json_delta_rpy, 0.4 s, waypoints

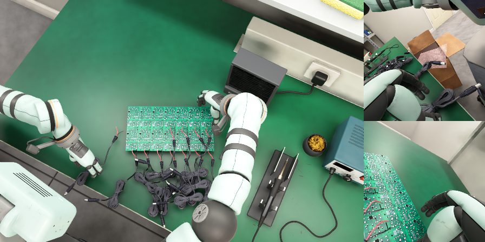R 736 -203 49, -15 10 -98, 57 82 0, 61, tips 13 -2 104, 18 72 105, 4 72 105. L 438 23 28, -19 1 -98, 7 100 -1, 36, tips 13 -14 105, 18 -64 106, 4 -62 105. Camera 341 -314 1040, 32 15 -94, 46 -89 1

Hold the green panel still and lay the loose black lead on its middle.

{"right": {"position": {"x": 0.5, "y": 0.0, "z": -9.1}, "grip": 0.38, "thumb": {"thumb_x": 0.2, "thumb_y": 15.8, "thumb_z": 0.2}, "index": {"index_x": 0.0, "index_y": -15.6, "index_z": 0.1}, "middle": {"middle_x": 0.0, "middle_y": -15.5, "middle_z": 0.1}}, "left": {"position": {"x": 0.2, "y": -0.6, "z": -13.5}, "rotation": {"roll": 0.0, "pitch": -0.1, "yaw": 0.0}, "grip": 0.26, "thumb": {"thumb_x": 0.1, "thumb_y": -7.3, "thumb_z": 0.0}, "index": {"index_x": 0.0, "index_y": 10.1, "index_z": 0.0}, "middle": {"middle_x": 0.0, "middle_y": 8.1, "middle_z": 0.0}}}
